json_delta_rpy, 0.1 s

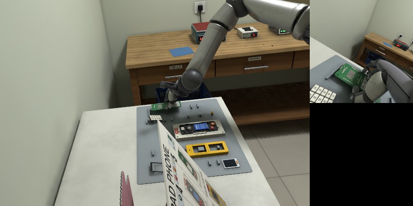R 475 -450 842, 44 -8 -89, -19 -98 0, 27, tips 13 13 91, 13 67 91, 6 38 53, -8 35 48. Base. Camera 696 491 1418, -16 -85 -50, -97 24 -9

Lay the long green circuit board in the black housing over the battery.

{"arm": {"position": {"x": -2.5, "y": 7.2, "z": 4.4}, "grip": 0.14}}
